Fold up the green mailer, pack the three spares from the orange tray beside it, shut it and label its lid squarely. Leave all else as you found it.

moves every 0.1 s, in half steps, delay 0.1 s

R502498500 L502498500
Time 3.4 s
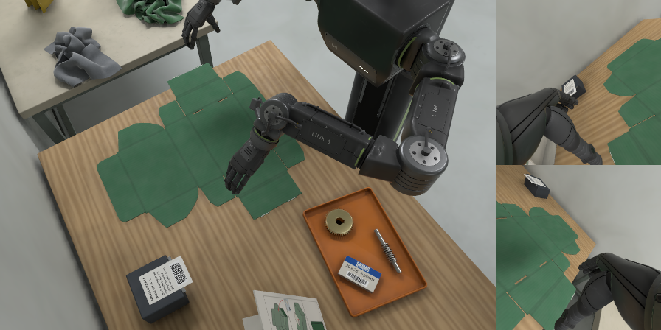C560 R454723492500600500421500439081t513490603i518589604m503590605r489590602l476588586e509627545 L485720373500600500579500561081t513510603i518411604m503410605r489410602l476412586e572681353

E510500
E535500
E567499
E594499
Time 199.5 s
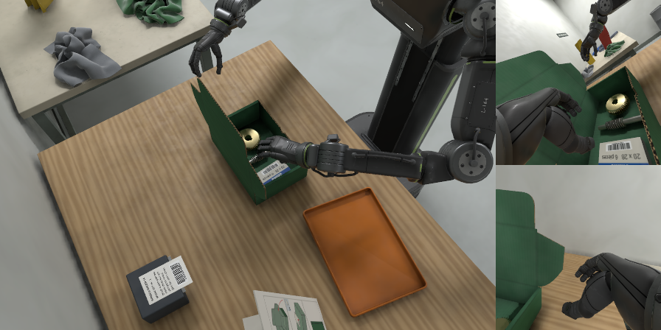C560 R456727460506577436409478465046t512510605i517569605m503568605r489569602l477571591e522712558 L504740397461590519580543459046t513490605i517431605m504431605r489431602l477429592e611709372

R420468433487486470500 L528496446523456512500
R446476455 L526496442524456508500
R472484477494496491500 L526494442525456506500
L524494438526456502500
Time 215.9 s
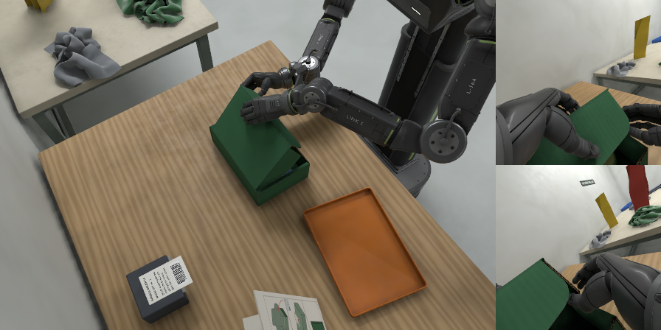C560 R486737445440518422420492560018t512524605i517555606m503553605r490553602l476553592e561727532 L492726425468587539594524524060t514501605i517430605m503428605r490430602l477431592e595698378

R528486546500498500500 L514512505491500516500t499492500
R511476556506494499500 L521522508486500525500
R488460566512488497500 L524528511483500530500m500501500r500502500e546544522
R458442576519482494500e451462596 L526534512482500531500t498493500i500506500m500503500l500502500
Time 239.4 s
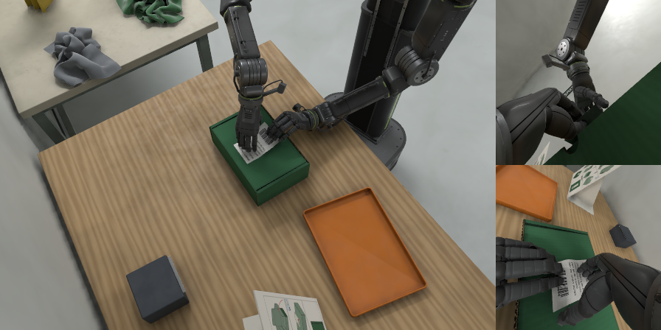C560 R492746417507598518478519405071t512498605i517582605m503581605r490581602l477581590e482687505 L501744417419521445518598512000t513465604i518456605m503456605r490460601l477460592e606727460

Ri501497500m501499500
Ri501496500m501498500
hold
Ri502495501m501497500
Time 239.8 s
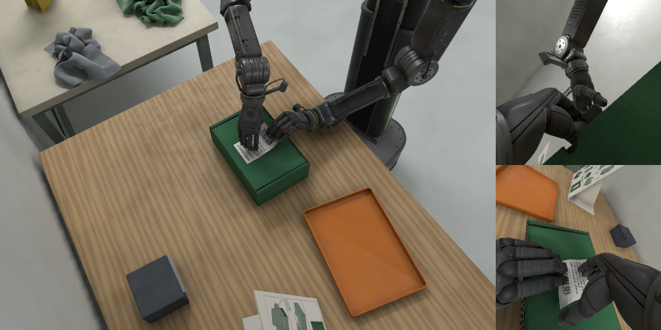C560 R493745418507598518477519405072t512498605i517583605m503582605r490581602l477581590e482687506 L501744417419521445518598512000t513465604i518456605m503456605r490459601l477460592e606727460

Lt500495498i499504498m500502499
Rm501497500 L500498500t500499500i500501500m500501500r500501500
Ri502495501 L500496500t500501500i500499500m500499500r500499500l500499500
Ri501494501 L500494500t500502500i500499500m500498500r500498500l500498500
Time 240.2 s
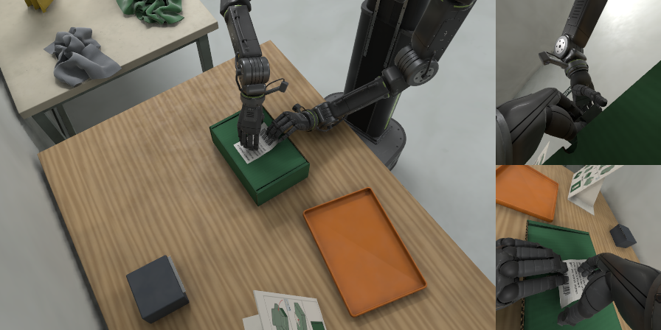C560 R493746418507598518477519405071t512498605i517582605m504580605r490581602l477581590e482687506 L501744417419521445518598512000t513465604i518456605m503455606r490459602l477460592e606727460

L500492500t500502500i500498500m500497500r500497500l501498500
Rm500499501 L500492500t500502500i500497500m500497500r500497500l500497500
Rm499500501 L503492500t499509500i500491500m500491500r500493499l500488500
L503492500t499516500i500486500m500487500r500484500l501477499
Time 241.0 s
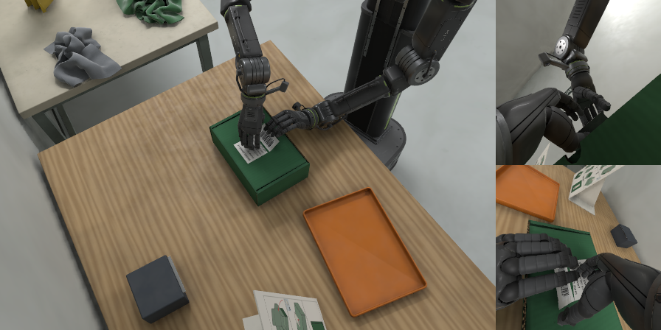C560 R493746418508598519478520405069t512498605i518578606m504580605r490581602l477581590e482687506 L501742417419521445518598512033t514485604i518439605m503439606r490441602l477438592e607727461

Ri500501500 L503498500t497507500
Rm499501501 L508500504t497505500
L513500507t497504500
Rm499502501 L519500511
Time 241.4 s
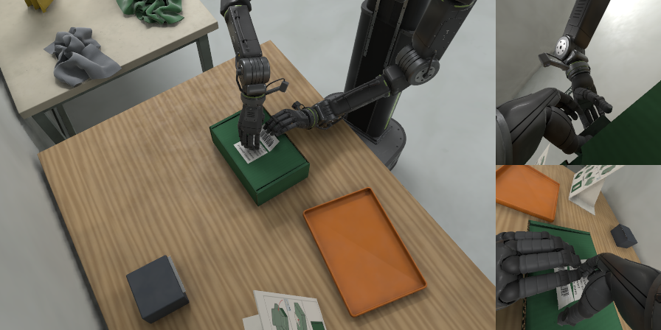C560 R493746418508598519478520405070t512498605i518580606m504580605r490581602l477581590e482687506 L501742417419521445518598512037t513488604i518438605m503438606r490438602l477436592e607727461

L527498515t497501500
L532498518t497500500
Rm499503500 L528498516t498498500
Rm499504500
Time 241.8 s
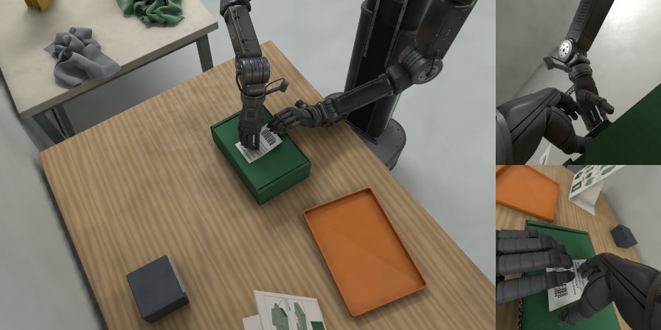C560 R493746418508598518478520404069t512498605i518580606m503579606r490581602l477581590e482687506 L503742418419521445518598512038t512489604i518438605m503438606r490438602l477436592e611727463

Lt501495501
Rm500504500
Lt502496500
Rm500505500
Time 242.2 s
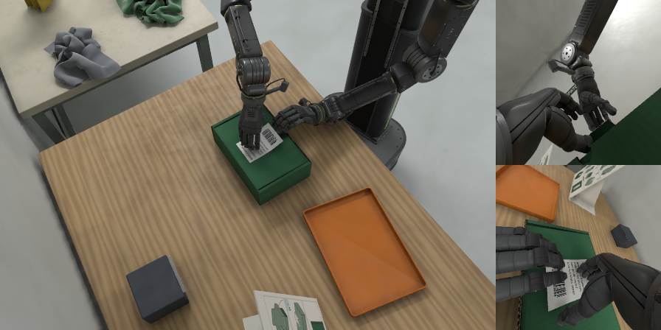C560 R493746418508598519478520405070t512498605i518581606m503579605r490581602l477581590e482687506 L506741420419521445518598512035t511486605i518438605m503438606r490438602l477436592e613728464

hold
hold
hold
Rm500506500 L501500502
hold
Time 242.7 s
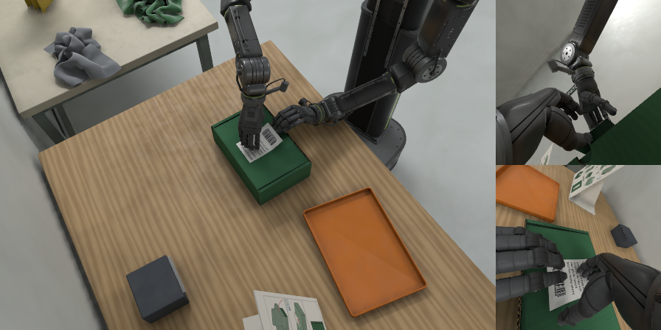C560 R493746418508598519478520405070t512498605i518581606m503579605r490581602l477581590e482687506 L506741420419521445518598512032t513483604i518438605m503438606r490438602l477436592e613728464

hold
L516494511t500506500i500495500m500494500r500494500l500494500
Rm500506500 L531488517502500499500t500511500i500489500m500489500r500489500l500489500
Rm500507500 L541488511505502491500t500512500i500488500m500488500r500488500l500489499
L542492498508508481500
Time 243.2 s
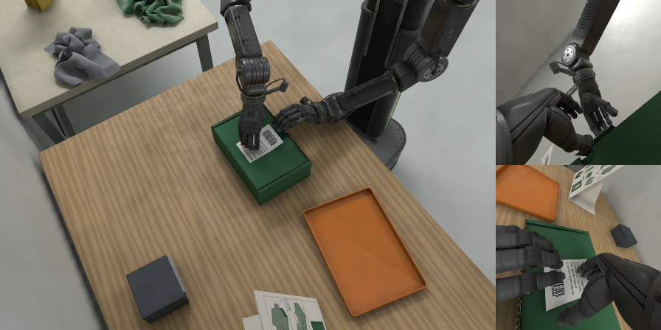C560 R493746418508598519478520405070t512498605i518581606m503579605r490581602l477581590e482687506 L508741421419522445518598512043t513488604i518433606m503433606r490432602l477430592e615728465

L539498485513512472500
L539502475517514464500
L536506472519516460500
L535506467520518457500
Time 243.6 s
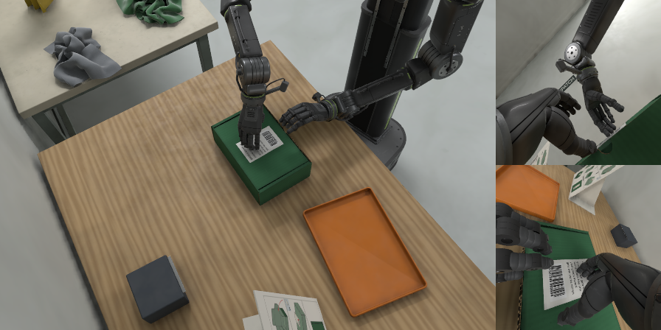C560 R493746418508598519478520405070t512498605i518581606m503580605r490581602l477581590e482687506 L514741420420536451532593517057t513495604i518425605m503425606r490425602l478426592e625727466

Rm500507501 L534506466520518457500
L534506466520518457500
L533508467521516458500
L531508465520516457500
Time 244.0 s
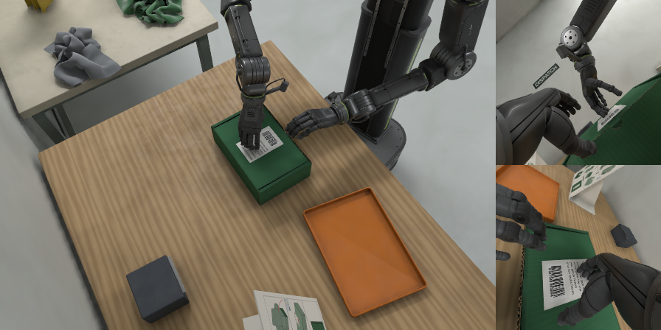C560 R493746418507598519478520405070t512498605i518581606m503580605r490581602l477581590e482687506 L520743415428560465555580523058t513496604i518425605m503425606r490425602l478426592e632726463

L529512465520516457500e505496464
L526516465519516460500e499496453
L519522470515514468500e494496454
Rm500508500 L508526474510510477500e491496459
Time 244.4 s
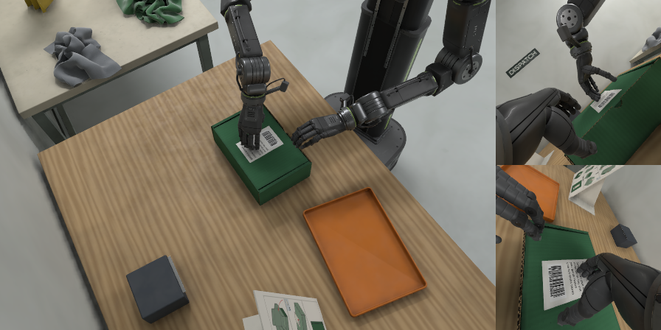C560 R493745418507598519478520405070t512498605i518581606m503580606r490581602l477581590e482687506 L525745410442578478574562525058t513496604i518425605m503425606r490425602l478426592e634725458

L496532482e488498469
L490536487502502493500
L492534493
Rm500508499 L496528495
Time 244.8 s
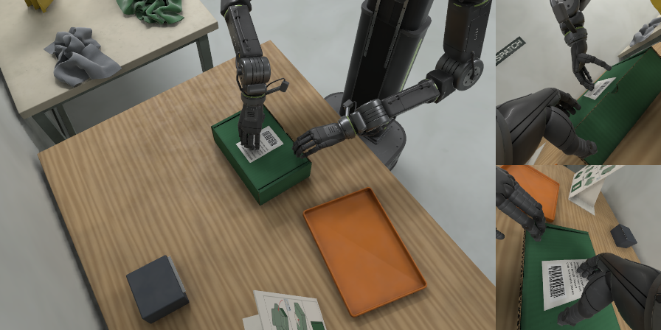C560 R493745418507598519478520405070t512498605i518581606m503580606r490581602l477581590e482687506 L526750407449584484581554524058t513496604i518425605m503425606r490425602l478426592e633725452

L500518500
L501510502
hold
Li500501500m500502500
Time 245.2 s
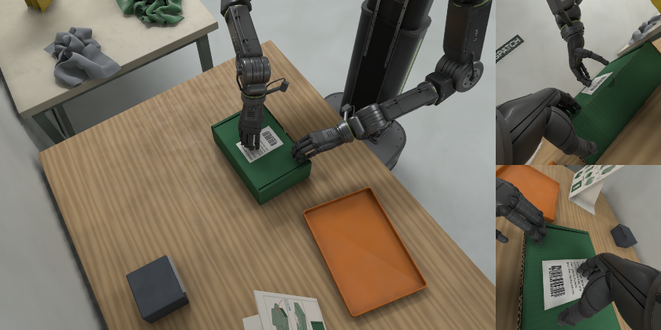C560 R493746418507598519478520405071t512498605i518581606m503582605r490581602l477581590e482687506 L525753406449585484581553524060t513496604i518424605m503423605r490425602l478426592e632725451

Lm500503500
hold
R509504505 Li499502500m501504500
R525504513 Lm501505500
R541506524m501505501 Li500502500
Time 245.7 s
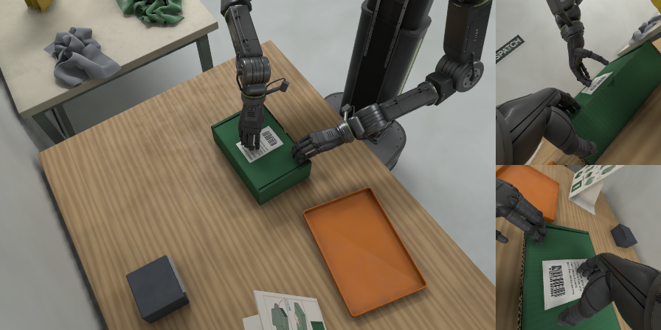C560 R494746419507598519478520405071t512498605i518581606m503582605r490581602l477581590e482687506 L525754406449584484581554524060t513496604i518424605m503423605r490425602l478426592e632725451

R553506529m502502501 Li500502500
R555508535m502498502 Li500502500m500505501
R556510540m502495502 Lm500506501
R545508541m502492502 Li500502500
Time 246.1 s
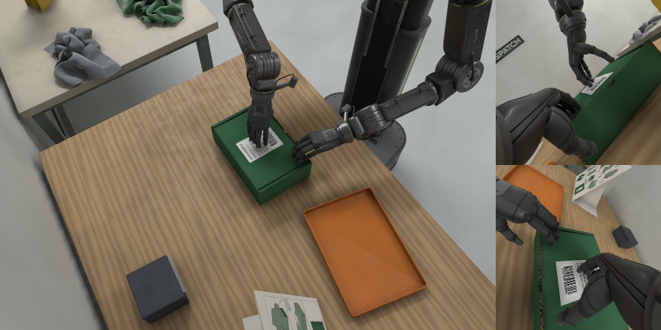C560 R500746422507598518477519404075t512498605i518581606m502590604r490581602l477581590e481689509 L525754406449584484581554524059t513496604i518425605m503424605r490425602l478426592e632725451

R524508544m502491501
R500508538m502490501
R478506527m501491501 Lm501507500
R462504510m500492501
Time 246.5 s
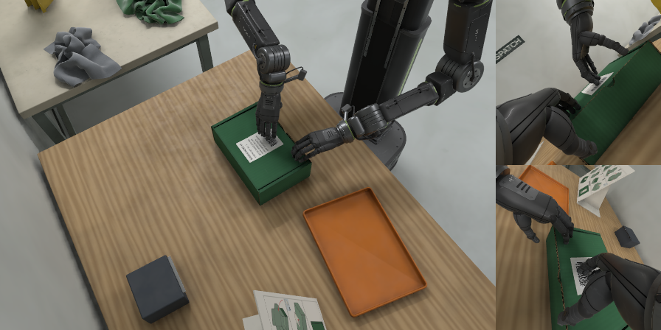C560 R505746427507598518478519404073t512498605i518581606m504585605r490581602l477581590e480691513 L525754406448584484581554524059t513496604i518425605m503424605r490425602l477425592e632725451

R451504492 Li500502501
R446502479e496482485 Lm500508500
R443502473m499502501
R443502469m498504501
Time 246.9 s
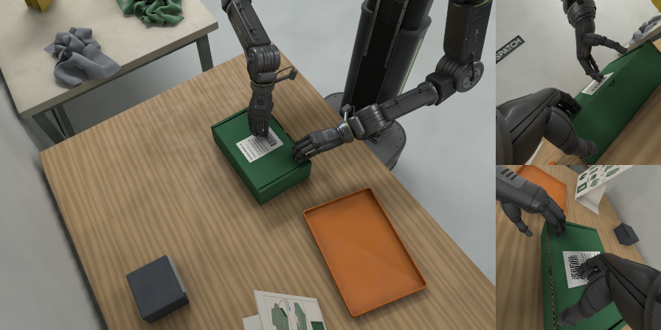C560 R499746428508598519478520404067t512498605i518580606m505574605r490581602l477581590e479689514 L525753406449584484581554524059t513496604i518425606m503424605r490425602l477425592e632725451

R444502467m498505500 Lm501508500
R449502464i499502499m498507500 Lm501509500
R456502460m498508500
R476502456m498509500 Li499502500
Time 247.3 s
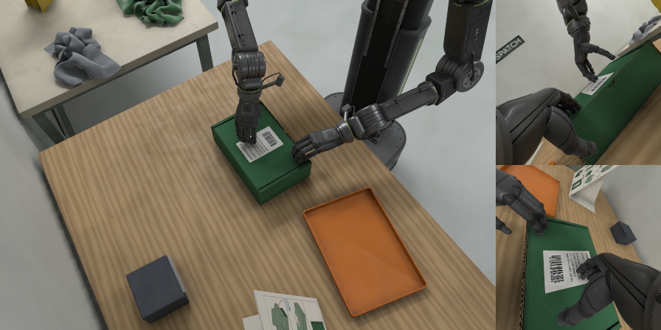C560 R490746422508598519478520405067t512498605i518579606m504575605r490581602l477581590e479687510 L525753406449584484581554524059t513496604i518426606m503424605r490425602l477425592e632724451

R495504451m499510500 Li499502499
R517504454i500502500m499511500 Lm501509499
R536504465m500511500 Lm501510499
R548504483i501500500m501511500 Li500501500
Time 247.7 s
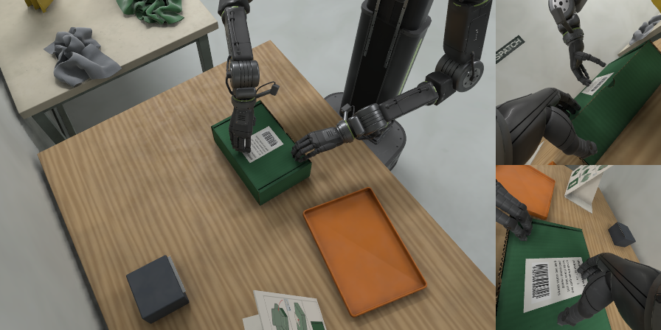C560 R488746415508598519478520405069t512498605i517581605m502577605r490581602l477581590e483686503 L525753406449584484581554524058t513496604i517426605m503424605r490425602l477425592e632724451

R555506503502498499500i500499500m501510500
R558506519502498499500i500499500m502508500 Li501500500
R559506530e494508518
R558508536m503500501
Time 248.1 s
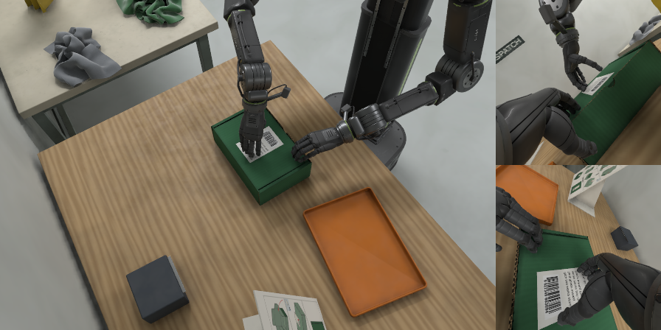C560 R495746414507598519478520404074t512498605i517581605m501587604r490581602l477581590e485687501 L525753406448584484581554524058t513496604i517426605m504425605r490425602l477425592e632724451

R558508536m503496502
R557508537m503494502 Li500500501
R555508535m503492502
R546508530m502491502 Lm500510499
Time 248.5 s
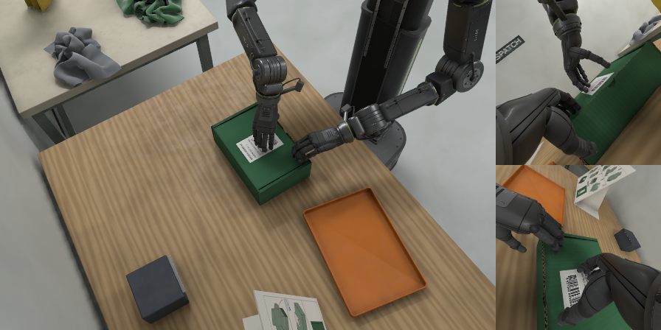C560 R504746419507598518478519404075t512498605i517581605m503589604r490581602l477581590e483689505 L525753406448584484581554524058t513496604i518426605m504425605r490425602l477425592e632724451

Rm502490502
R514506512m501491502
Li500499500
Rm500494501 Lm500511500
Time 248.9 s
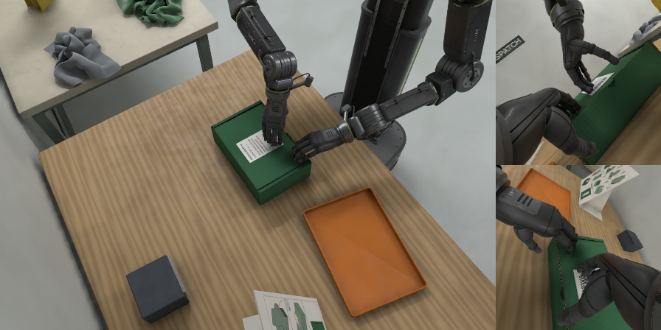C560 R510746422507598518478519404071t512498605i517581605m505582606r490581602l477581590e483690506 L525753406448584484581554524058t513496604i518426606m503425605r490425602l477425592e632724451

Rm500495500
R501502504t500497500i500503500m500499500r500504500l500504498 L501502502t500503500i500496499m500507500r500497500l499496498
R501478504t500495499i500505500m500504500r500505500l500505498 L505482504t500506500i500493499m500504500r500494500l499493497
R499452506m499506500 L514456505m500503500
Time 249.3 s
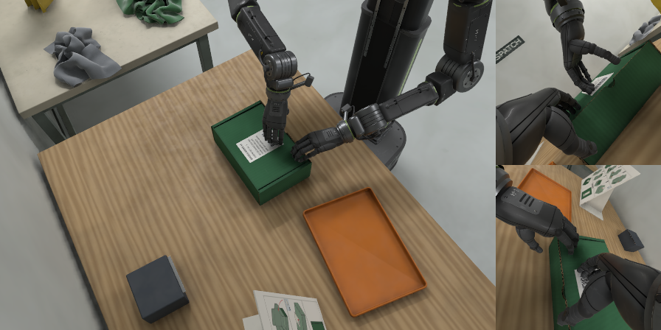C560 R510746422507598519479520404071t512497605i518582605m505578605r490582602l477581589e483690506 L525753406448584484581554524060t513497604i518424606m503425605r490424602l477425592e632724451

R495434514498502501500t500498500i500501500m499506500 L532426495i500498500m500501500
R489432529492502503500 L552408482m500493500
R474438558482504506500 L570400466m500492500
R458444586473506511500e448482612 L578402457
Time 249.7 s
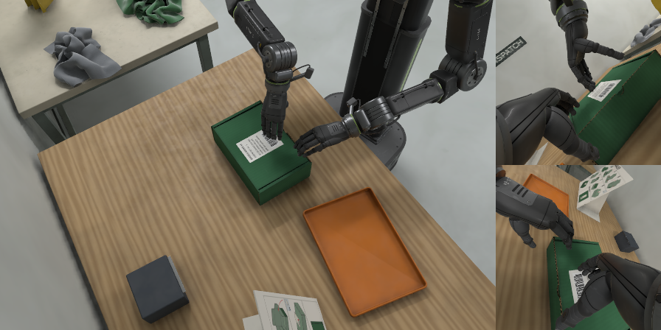C560 R509739423507598519478520404080t512493604i518586605m504585606r490586602l477585587e481687508 L528746406449585485581553524067t513502604i518419605m503427606r490419602l477421590e636724451

R447452607465506514500e448482645 L575410457e561464455
R440458618463508514500 L565422462m500499500e553466461
R438462625460508514500 L543448477
R439466624460508514500
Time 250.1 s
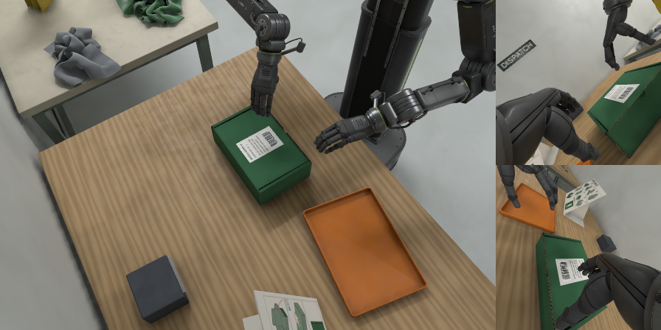C560 R501729438501600500474500404080t512493604i518585605m504585606r490586602l477585587e472685528 L541730398450585485581553524070t513502604i518419605m503420605r490419602l477421590e646718445

R446468613464506513500
R455474596471506512500 L503496500
R474482564
R486492534491502505500
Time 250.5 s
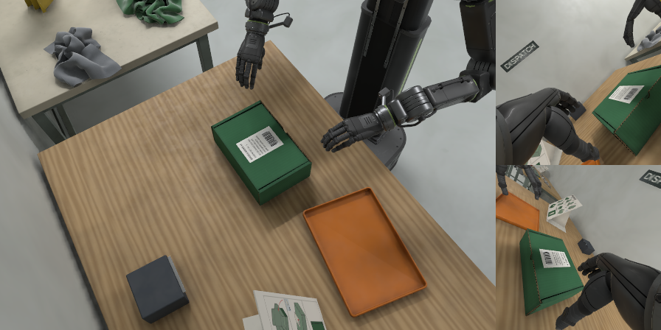C560 R491724455493598480470478407080t512493604i518585605m504585606r490586602l477585587e471680556 L544726397449585485581553524070t513502604i518419605m503420606r490419602l477421590e648717443

hold
hold
hold
hold
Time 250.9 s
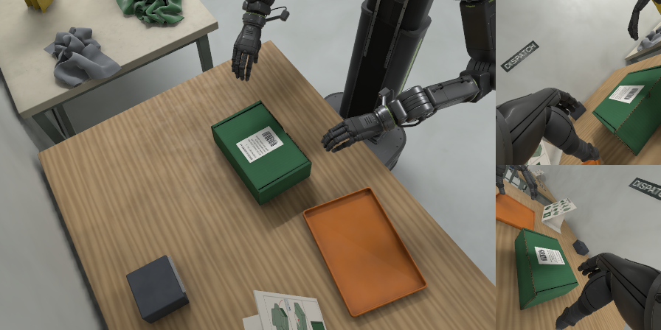C560 R489723459491597476470474408080t512493604i518585605m504585606r490586602l477585587e472678562 L544726396449585485581553524070t513502604i518419605m503420606r490419602l477421590e648717443

hold
hold
hold
hold
